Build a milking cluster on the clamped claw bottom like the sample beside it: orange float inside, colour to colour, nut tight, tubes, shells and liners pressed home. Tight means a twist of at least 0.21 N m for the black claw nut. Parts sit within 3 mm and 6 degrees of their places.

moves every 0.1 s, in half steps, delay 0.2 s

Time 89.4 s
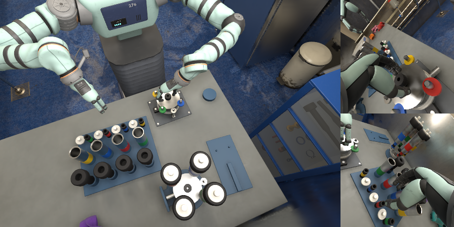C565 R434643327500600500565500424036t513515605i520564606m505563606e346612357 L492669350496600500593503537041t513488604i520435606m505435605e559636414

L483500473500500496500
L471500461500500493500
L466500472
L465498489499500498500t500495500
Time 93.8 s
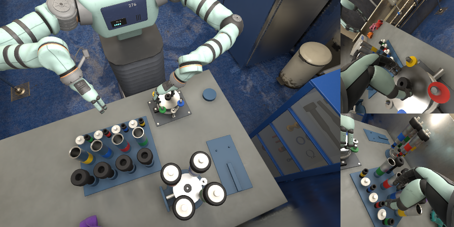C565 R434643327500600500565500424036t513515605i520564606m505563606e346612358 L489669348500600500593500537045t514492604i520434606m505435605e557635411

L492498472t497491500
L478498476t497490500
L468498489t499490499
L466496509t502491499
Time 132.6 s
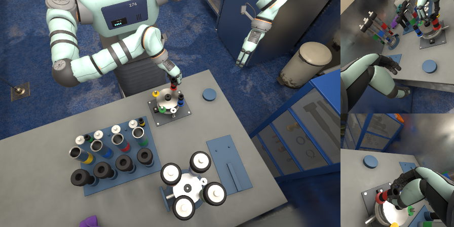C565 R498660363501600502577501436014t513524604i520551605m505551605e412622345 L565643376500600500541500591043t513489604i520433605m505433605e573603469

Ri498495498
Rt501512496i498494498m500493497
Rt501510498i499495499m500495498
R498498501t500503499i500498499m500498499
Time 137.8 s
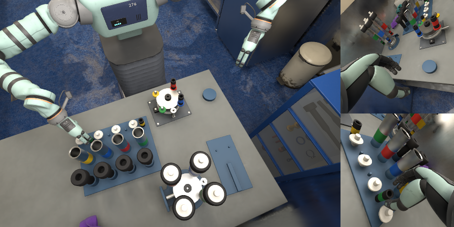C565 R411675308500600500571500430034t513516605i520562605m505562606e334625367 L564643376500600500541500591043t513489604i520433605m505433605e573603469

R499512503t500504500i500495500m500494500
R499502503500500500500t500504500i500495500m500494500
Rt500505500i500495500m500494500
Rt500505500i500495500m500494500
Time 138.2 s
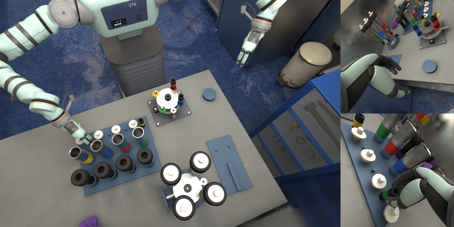C565 R411679308500600500571500430020t513522605i520555605m505554606e334627367 L564643376500600500541500591043t513489604i520433605m505433605e573603469

Rt500505500i500495500m500494500
Rt500502500i500499500m500498499
Rt500507498i500497499m500496498
Rt501513496i499495498m500494497
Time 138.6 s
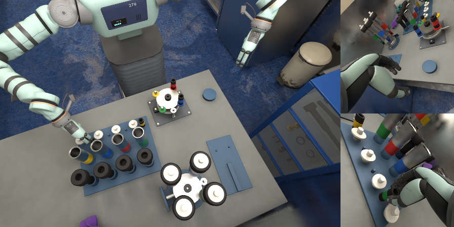C565 R411679308500600500571500430016t513523605i520552606m505551606e334627367 L564643376500600500541500591043t513489604i520433605m505433605e573603469

Rt501517494i499493497m500492496
R499494503t501515495
R501476502t501515495i499492497m500491496
R504454502
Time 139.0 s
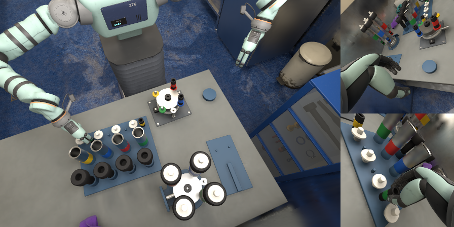C565 R411679308500600500571500430014t513525604i520552605m505551606e334627367 L564643376500600500541500591043t513489604i520433605m505433605e573603469

R514434508i498492498
R530420514
R553420521
R572426528
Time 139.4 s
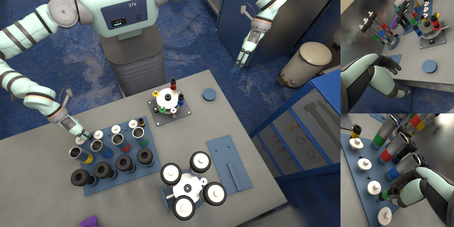C565 R415666310500600500571500430014t513525604i520552605m506551606e335622366 L564643376500600500541500591043t513489604i520433605m505433605e573603469

R584434533
R589444534
R593452536
R596458537
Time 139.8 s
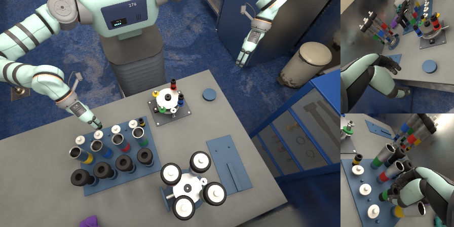C565 R435650317499600500571501430014t513525604i520552605m506551606e346620356 L564643376500600500541500591043t513489604i520433605m505433605e573603469

R597466539
R599472538
R599478538
R600484539
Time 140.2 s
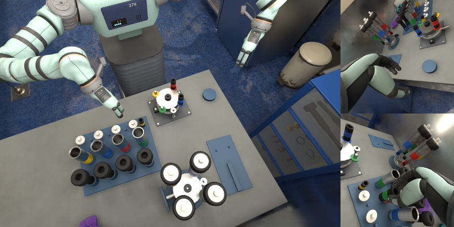C565 R457644325499600500571501430014t513525604i520552605m506551606e365617347 L564643376500600500541500591043t513489604i520433605m505433605e573603469

R600496539
R597508539
R582524534
R562540525
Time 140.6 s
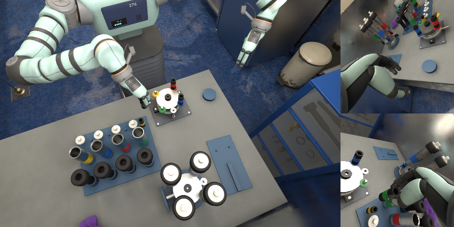C565 R477644333499600500571501430014t513525604i520552605m506551606e387615342 L565643376500600500541500591043t513489604i520433605m505433605e573603469

R537546515e538542500
R514542508
R502524503
hold
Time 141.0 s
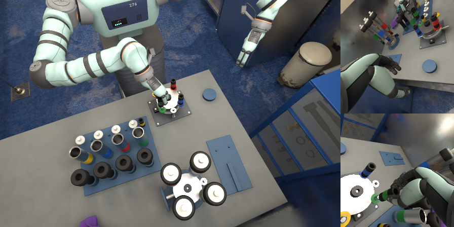C565 R487654337499600500571501430014t513525604i520552605m506551606e397621342 L565643376500600500541500591043t513489604i520433605m505433605e573603469

R497498502499500498500
hold
hold
hold
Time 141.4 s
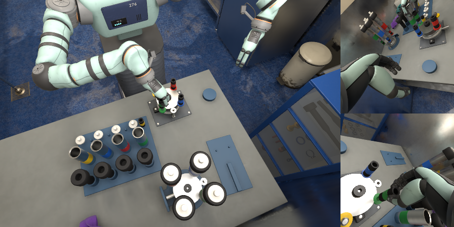C565 R487655337500600500571500430014t513525604i520552605m506551606e397622342 L565643376500600500541500591043t513489604i520433605m505433605e573603469

hold
R496496500t502515495m499491496
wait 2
Rt502513497i499493498m500492497
Rt501511497i499494498m500493497
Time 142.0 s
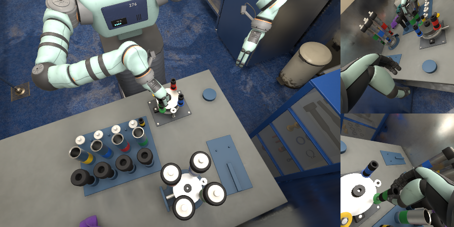C565 R487655337500600500571500430014t513525604i520552605m505551606e396622342 L565643376500600500541500591043t513489604i520433605m505433605e573603469

hold
R497498502501500497500
R497500502500500496500
R498506501500500496500
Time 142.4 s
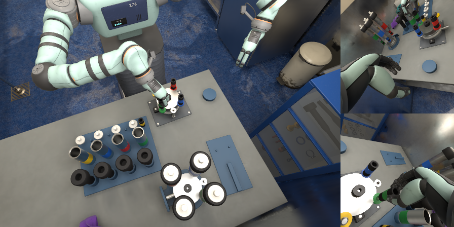C565 R487655337501600500571499430014t514524605i520551605m506551606e396623342 L565643376500600500541500591043t513489604i520433605m505433605e573603469

R498518501
R498524501
R497522502
R497514502
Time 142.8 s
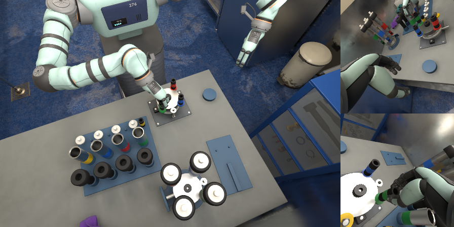C565 R487659337503600500571498430014t514524605i520551605m506550606e395626343 L565643376500600500541500591043t513489604i520433605m505433605e573603469

R497506502
hold
Rt500513496i499493498
Rt501515496m499493497
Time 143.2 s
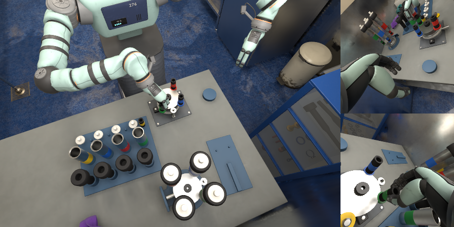C565 R487661337503600500571498430014t514524604i520551605m506550605e395627343 L564643376500600500541500591043t513489604i520433605m505433605e573603469

R497498499t500507498i499496499m500496499
Rt501500500i499500500m501500500
Rt500499500i500501500m500501500
R497498502t500499500i500502500m500502500
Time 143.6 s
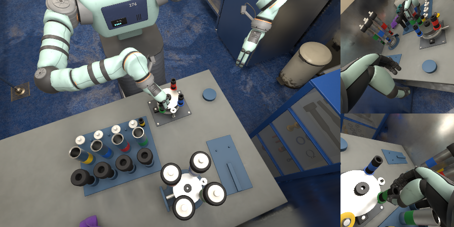C565 R487661336503600500571498430016t514523605i520552606m506551606e395627343 L565643376500600500541500591043t513489604i520433605m505433605e573603469

R497488502t500498500i500502500m500502500
R498470501t500497500i500503500m500503500
R493464507t500492500i500509500m500511500
R481474519499500503500t499492500i500510500m500512500
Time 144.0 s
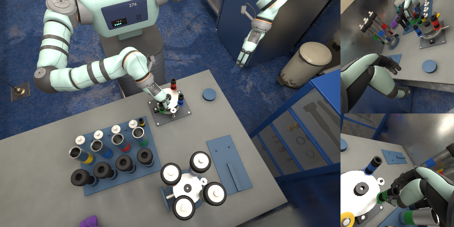C565 R487657337502600500571498430022t514521605i520555606m506554606e395625343 L565643376500600500541500591043t513489604i520433605m505433605e573603469

R475490525
R478506521501500502500t499498500
R487518513501500502500m500501500
R494524506
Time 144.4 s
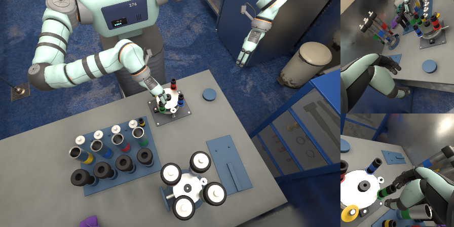C565 R483656341501600499571499430038t513514605i520564606m506565606e392623342 L564643376500600500541500591043t513489604i520433605m505433605e573603469

R495528503502500503500m500499500
Rm500497500
Ri499498500
Ri499497500
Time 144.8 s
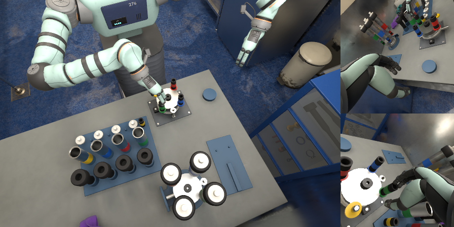C565 R482656341502600497571497430041t513514605i520567605m506568605e392624342 L564643377500600500541500591043t513489604i520433605m505433605e573603469

R497526502m500495501
R497514502i499497500
R495494503m500495501
R493478500i499496501m500494501
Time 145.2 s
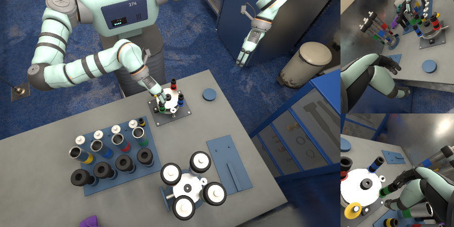C565 R483656341502600498571497430040t512514605i520566605m505567605e392624342 L564643376500600500541500591043t513489604i520433605m505433605e573604469

R488466496i500499500
R477472489i501501500m500501500
R465496477
R453522466
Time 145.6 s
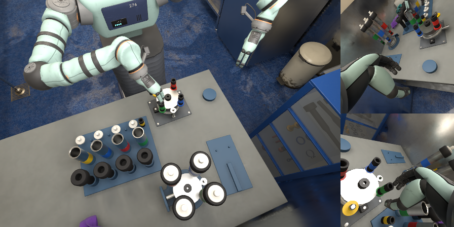C565 R480652339500600500571500430036t512514605i520563605m505562606e390620342 L565643376500600500541500591043t513489604i520433605m505433605e573603469

R445542457
R442556456
R448562462
R463558474
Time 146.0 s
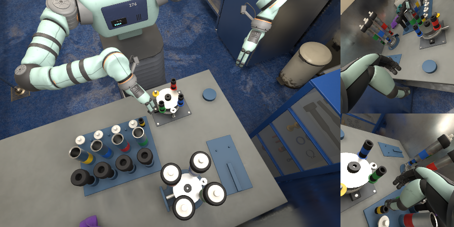C565 R469661330500600500571500430038t512514605i520564605m505564606e378626343 L564643376500600500541500591043t513489604i520433605m505433605e573603469

R481548488
R491530496
R497512499
hold
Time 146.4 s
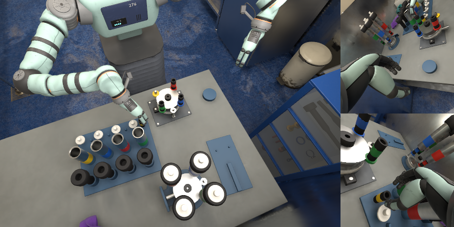C565 R464672326500600500571500430038t512514605i520564605m505564606e373633345 L564643376500600500541500591043t513489604i520433605m505433605e573603469

hold
hold
R498512504t500505500i500495500m500494500
R498528504
R498530501t500505500i500495500m500494500
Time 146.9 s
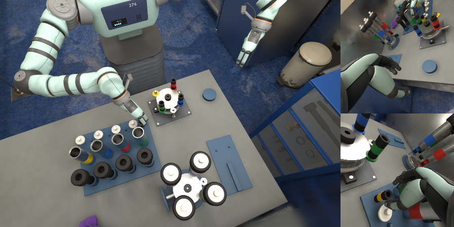C565 R464673326500600500571500430036t512515605i520564605m505563606e373634346 L564643376500600500541500591043t513489604i520433605m505433605e573603469

R498524501t500505500i500495500m500494500
R498512504t500505500i500495500m500494500
Rt500505500i500495500m500494500
Rt500505500i500495500m500494500
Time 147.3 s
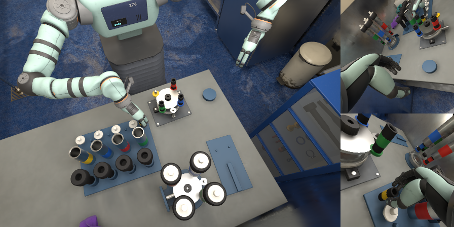C565 R464679326500600500571500430024t513520605i520558605m505556606e372638346 L564643376500600500541500591043t513489604i520433605m505433605e573603469

Rt500505500i500495500m500498499
Rt500500499i500495500m500499499
Rt500505499i499499500m500496499
Rt501510497i499497499m500493498
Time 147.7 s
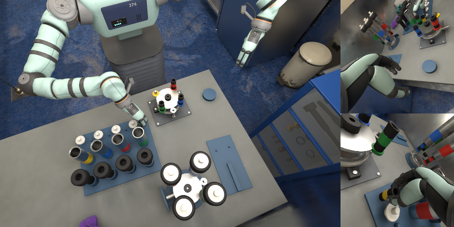C565 R464679327500600500571500430016t513523605i521553606m505552606e372638346 L564643376500600500541500591043t513489604i520433605m505433605e573603469

Rt501514496i499496498m500492497
Ri499495498
R498494501t501512497
R498480501m499493497
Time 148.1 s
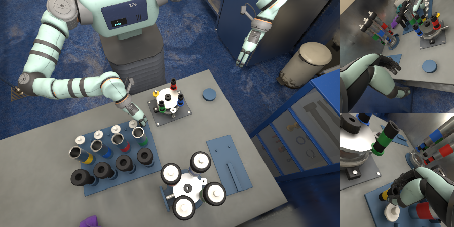C565 R464679327500600500571500430014t513525604i520552605m506551606e372638346 L564643376500600500541500591043t513489604i520433605m505433605e573603469

R499462503
R505448516
R513442532
R523438549
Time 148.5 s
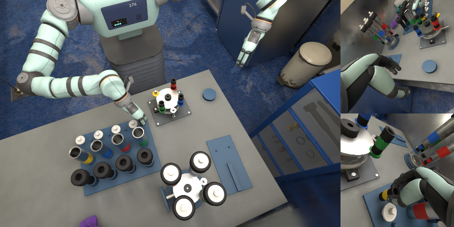C565 R464674327500600500571500430014t513525605i520552605m505551606e373633345 L564643376500600500541500591043t513489604i520433605m505433605e573603469

R533436564
R535440572
R537446576t501514496i499494498m500492497
R535458572t501515496i499493498
